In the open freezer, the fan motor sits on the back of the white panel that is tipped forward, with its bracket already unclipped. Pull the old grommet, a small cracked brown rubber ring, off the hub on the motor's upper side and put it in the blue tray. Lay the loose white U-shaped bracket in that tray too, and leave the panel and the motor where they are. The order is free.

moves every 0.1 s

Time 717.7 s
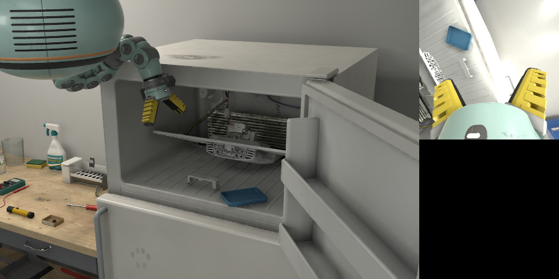C518 R472595592530594485434509425087e423560617

hold
R500502500
R500507500e500507500
R500513500e501514500
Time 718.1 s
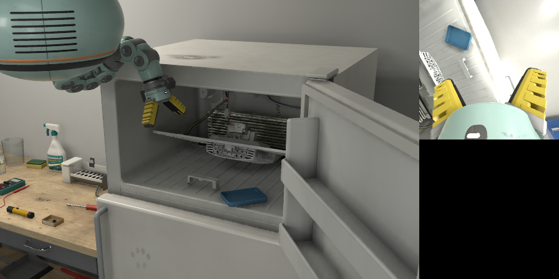C518 R472598592530594485434509425087e423561617

R500519499e500520500
R500525500e499522500
R500527500e498523500
R500525500e499523500
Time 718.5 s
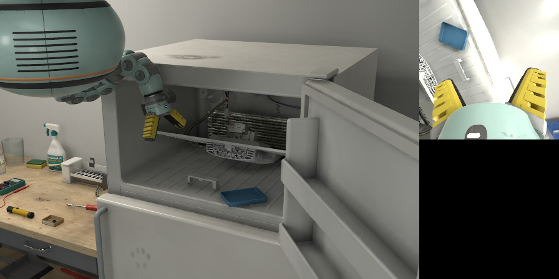C518 R472608592530594485434509425087e422571617

R500522500e500522500
R500521500e500522500
R500522500e500522500
R500522501e500522500
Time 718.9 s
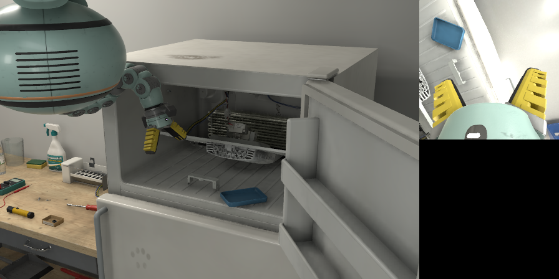C518 R472618592530594485434509425087e422580617

R499522500e499522500
R500521500e500522500
R500521500e500522500
R500521500e500521500
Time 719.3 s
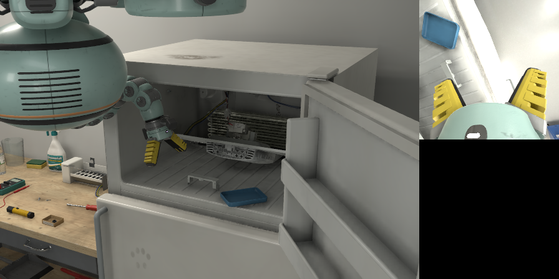C518 R472627592530594485434509425087e422590617

R500520500e500520500
R500514500e502518500
R500507500e502511501
hold
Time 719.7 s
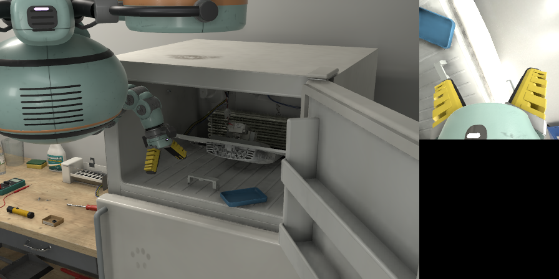C518 R472632592530594485434509425087e423597617

hold
hold
hold
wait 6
R504503501498496498460e497499502
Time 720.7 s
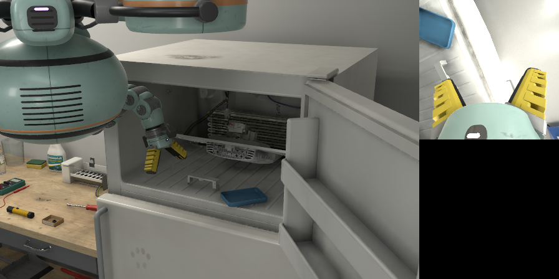C518 R472632592530594485434509425087e423597617

R508507502495493497460e494498505
R512509502492489497460e495502503
R516509502491486496460
R520509503491485498464
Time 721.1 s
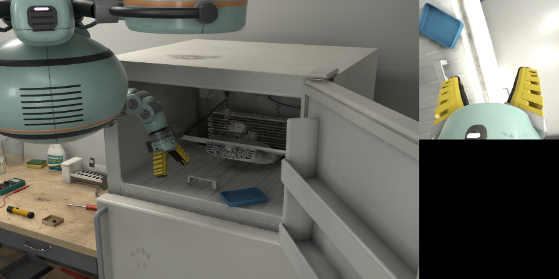C518 R477635593536591481447504416073e422598618

R524508504491484500500
R530505507490485502500
R533504511490487505500
R531503518491492505500
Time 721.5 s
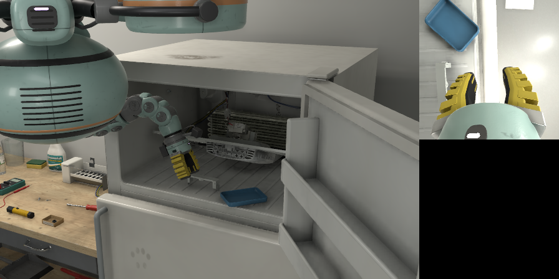C518 R489638596537590476466489407046e431600617

R527502524492497504500
R523503531495502502500
R517504537500507498500
R510503539505510495500
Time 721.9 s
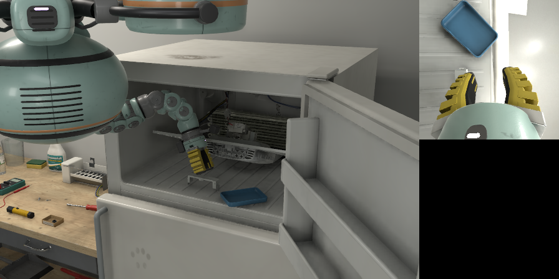C518 R499640609534589468464481409046e442597619

R502501534509510494500
R497499525511508494500
R495498518511505495500
R496497511508503497500
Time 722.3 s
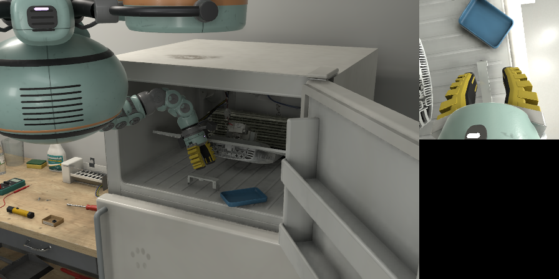C518 R499639620537590476452497412046e440596622

R498498505
hold
hold
R501510501500500499491
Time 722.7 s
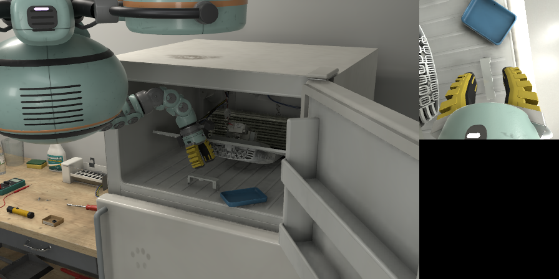C518 R498639622538590479451500413046e439596623

R502520502
R502524502499500499500
R503523502
R502522502500499499500
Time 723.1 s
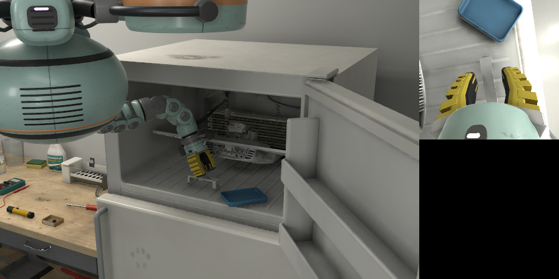C518 R499648623539589478451500413040e441600621

R501520501
R500512502
hold
hold
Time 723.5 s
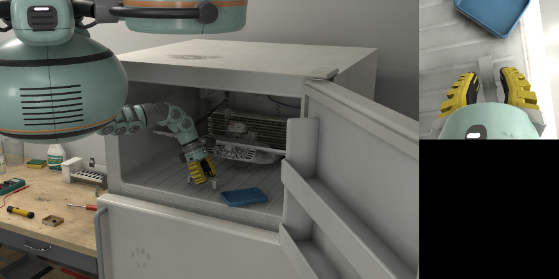C518 R500653623540589478452500412038e441602619

R500501499500500500476
hold
R500500500
hold
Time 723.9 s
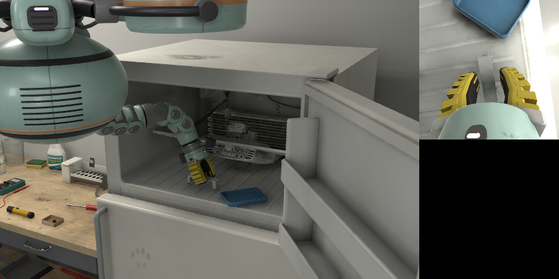C518 R500654623540589478452500412035e441602619

hold
hold
hold
hold
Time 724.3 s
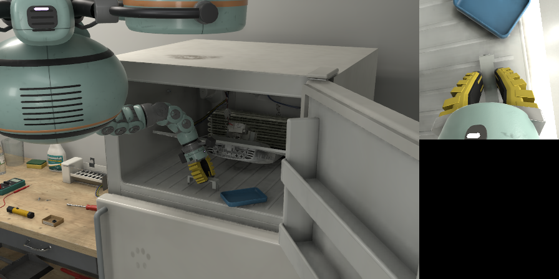C518 R500653623540589478452500412021e441602619

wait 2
R500501500500500500493
R500501500500500500504
Re500505499
hold
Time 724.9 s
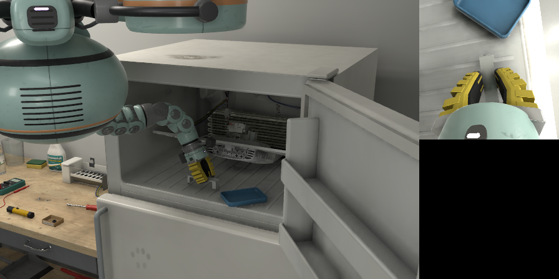C518 R500653623540589478452500412021e441603619

R501493500
R502483499500499500500
R510479493500495500504
R522485485500489500500
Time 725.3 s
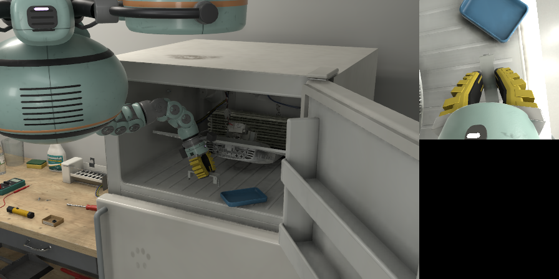C518 R501648622540589480455500411021e442601620

R532491479500486500500
R534496478500484500500
R535499477500483500500
R535500477500482500500
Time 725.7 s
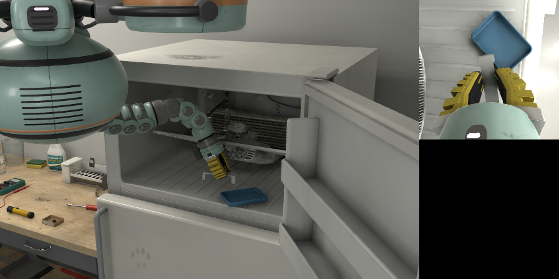C518 R515646613543589488476499403021e453598609

R534499477501483499500
R532499479501484499500
R524503483501487500500e524489471
R516506488501491500500e517493480
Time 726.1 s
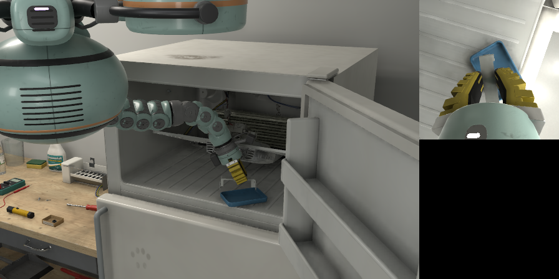C518 R529646605545589499498499400021e466593595

R509506494e508499491
Re503500497
hold
hold
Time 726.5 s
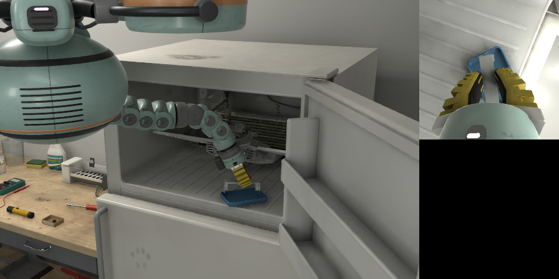C518 R531648603545589501501500400021e468592593

R500501499
R501504500
R501508500
R501510501
